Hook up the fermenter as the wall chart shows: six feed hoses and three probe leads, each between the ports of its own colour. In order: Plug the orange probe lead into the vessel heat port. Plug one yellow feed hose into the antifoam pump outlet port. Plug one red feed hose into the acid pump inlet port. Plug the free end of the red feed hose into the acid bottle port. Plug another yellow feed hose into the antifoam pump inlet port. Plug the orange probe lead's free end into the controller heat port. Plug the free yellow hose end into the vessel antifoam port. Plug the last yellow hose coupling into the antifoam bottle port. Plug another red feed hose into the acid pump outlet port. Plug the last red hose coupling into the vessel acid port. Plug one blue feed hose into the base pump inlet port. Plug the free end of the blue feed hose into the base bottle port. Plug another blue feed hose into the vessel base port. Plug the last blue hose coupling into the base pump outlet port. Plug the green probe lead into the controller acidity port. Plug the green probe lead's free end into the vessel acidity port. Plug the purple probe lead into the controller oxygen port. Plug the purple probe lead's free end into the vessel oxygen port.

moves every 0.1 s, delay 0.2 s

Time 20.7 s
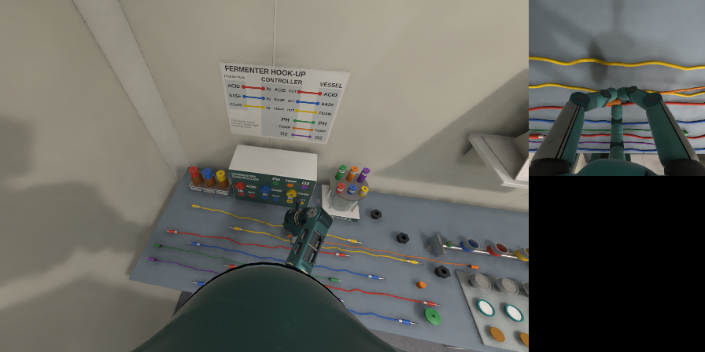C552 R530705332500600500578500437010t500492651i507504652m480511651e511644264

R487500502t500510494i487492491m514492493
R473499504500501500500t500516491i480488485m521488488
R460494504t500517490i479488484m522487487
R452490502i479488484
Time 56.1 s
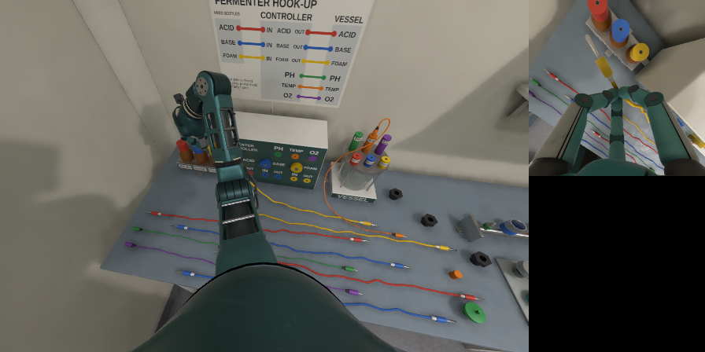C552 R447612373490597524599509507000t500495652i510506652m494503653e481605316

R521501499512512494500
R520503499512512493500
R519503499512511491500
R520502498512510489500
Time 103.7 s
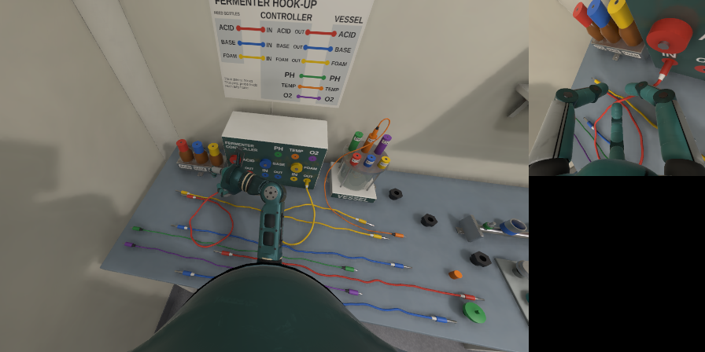C552 R459642358441566547568572485030t500476653i520512652m480512652e501645267

R474501503496488487500
R476503501496488487500
R478505500496489487500
R480505501496490487500
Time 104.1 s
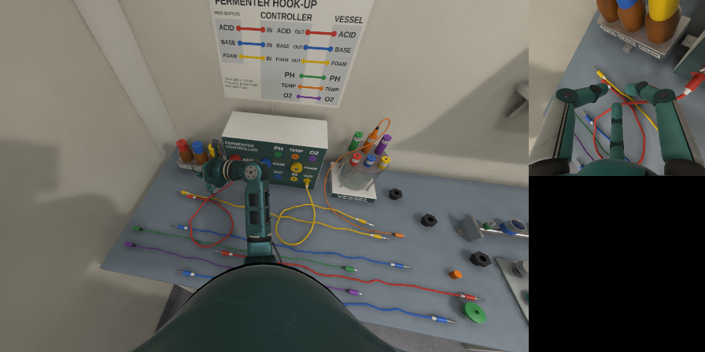C552 R448642359446577534581559494030t500476653i520512652m480512652e497640280

R482507501496489486500
R483509500496489486500
R483510500496490486500
R484510500496490486500
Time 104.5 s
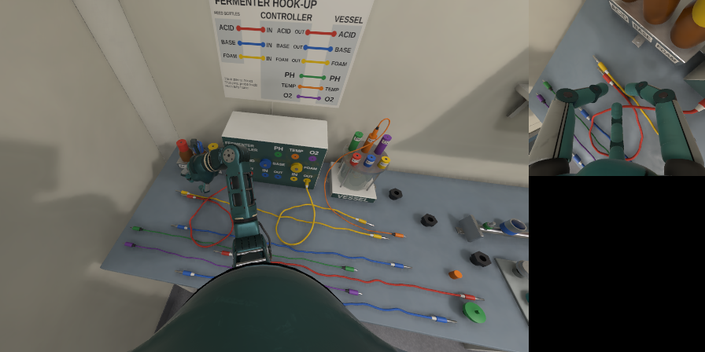C552 R439646359461590519592538507030t500476653i520512652m480512652e490633291

R486511499496489487500
R486512499496489487500
R486512499496490487500
R487511498496490487500
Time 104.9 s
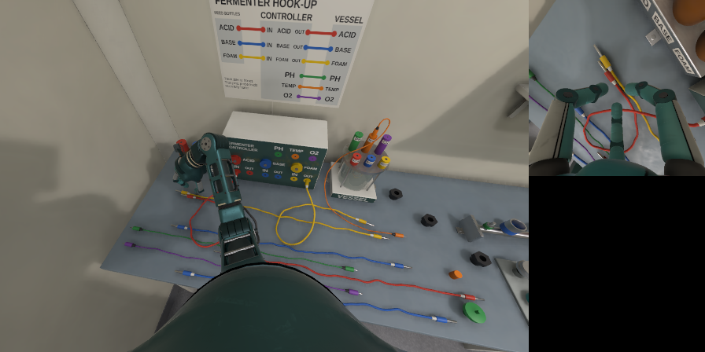C552 R433651358479597508596519521030t500476653i520512652m480512652e482626298

R489509497497491488500
R491506497498493491500
R495503498
R499501499500499499500
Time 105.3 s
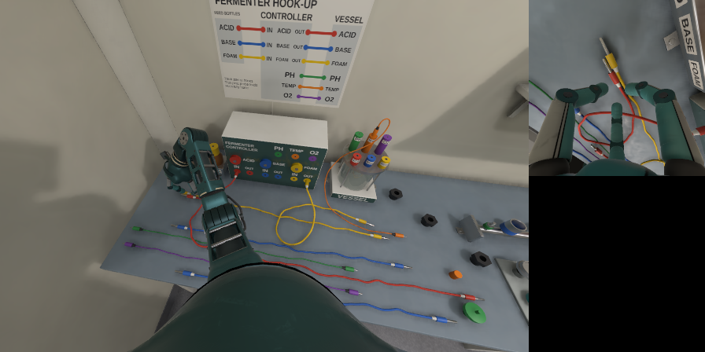C552 R428656357497600501594502534030t500476653i520512652m480512652e473617304

R501500500500500500500
hold
R500501500
R499509497500499499500
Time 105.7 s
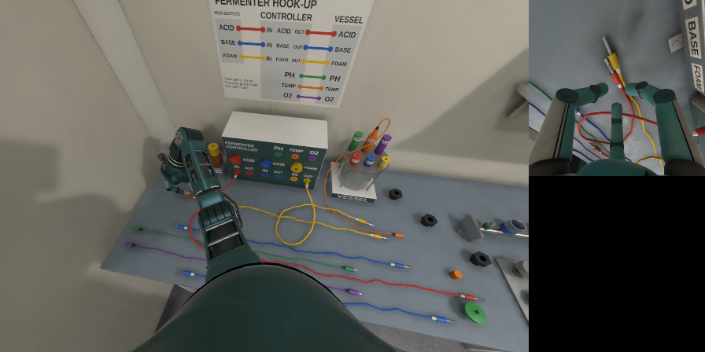C552 R427657357499600501593500535030t500476653i520512652m480512652e471615304

R498517495499498499500
R498519495499498499500
R498518496
R499514498500499500500
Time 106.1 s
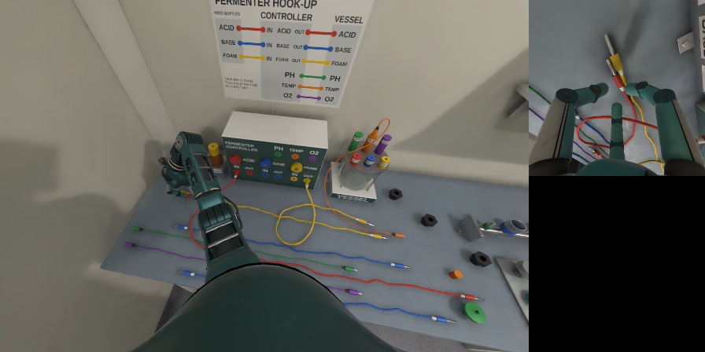C552 R427661355500600500593500537030t500476653i520512652m480512652e471616304

R500510499
R499505495
R498504490
R498507491
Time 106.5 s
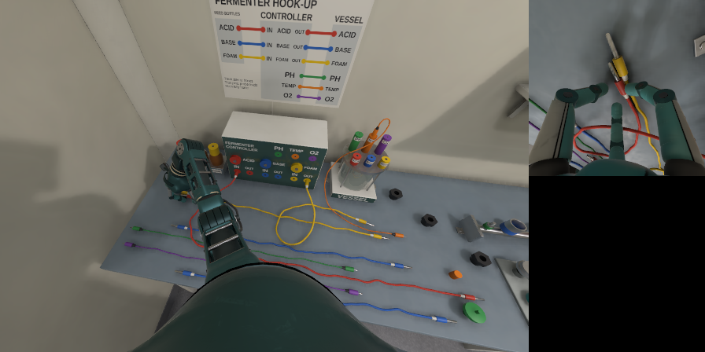C552 R426667354501600499592500538030t500476653i520511652m480512652e471617302

R500510496
R500510498t500503500i501500500m502499500
Rt500505500i501501501m504498500
R500509497t500505500i502501501
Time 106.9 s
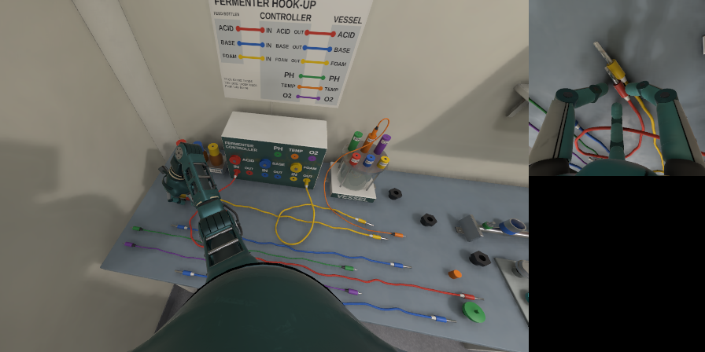C552 R425668353500600501592499538030t500476653i520512651m480512652e470620301

Rt500505500i503502502m504498500
Rt500505500m504498500
Rt500505500i504502502m504498500
Rt500505500m504498500
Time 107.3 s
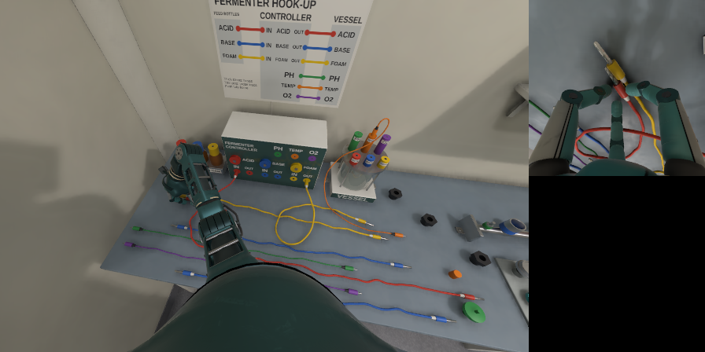C552 R425668353500600502593499538023t500483653i521512650m484509652e470620300

Rt500505500i504502502m504498500
Rt500505500m504498500
Rt500506500i504502503m504497500
Rt500506500i504503503m504497500
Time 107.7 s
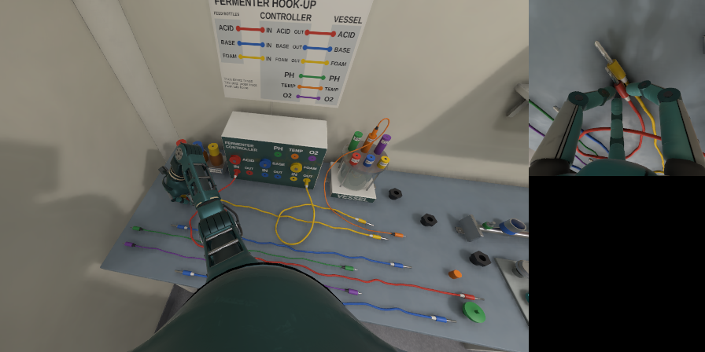C552 R425668352500600501592499538016t500489653i522513650m488507653e470620300

Rt500506500m505497500
Rt500506500m505497500
Rt500506499m506496499
Rm507496498
